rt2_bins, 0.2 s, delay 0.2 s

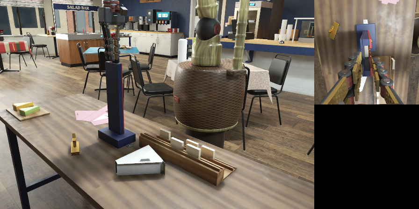R 573 168 382, 0 0 -100, -91 -42 0, 19. Base. Camera 760 1163 511, -34 -88 -32, -94 35 1

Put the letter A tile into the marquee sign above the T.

0 116 138 136 128 128 128 204 128 128 128
